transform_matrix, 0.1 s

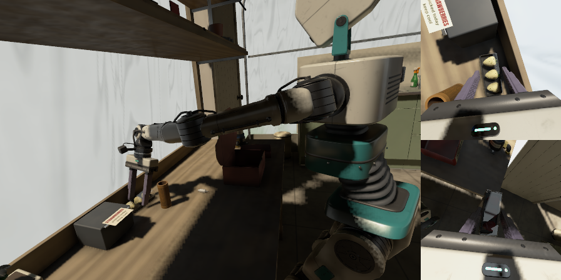R 441 -485 146, 45 14 -88, 63 -75 20, 55. L 566 546 26, -3 32 -95, 95 31 7, 67. Base. Camera -181 772 438, 74 -61 -28, -66 -75 -10
right matrix: 0.638 0.627 0.447 0.441 0.643 -0.753 0.139 -0.485 0.423 0.199 -0.884 0.146; gripper: 0.055
left matrix: -0.319 0.947 -0.035 0.566 0.896 0.313 0.315 0.546 0.310 0.069 -0.948 0.026; gripper: 0.067
base: 0.000 0.000 0.000

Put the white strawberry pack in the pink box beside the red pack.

right gripper: 0.054
left matrix: -0.319 0.947 -0.033 0.567 0.896 0.313 0.315 0.546 0.309 0.071 -0.948 0.023
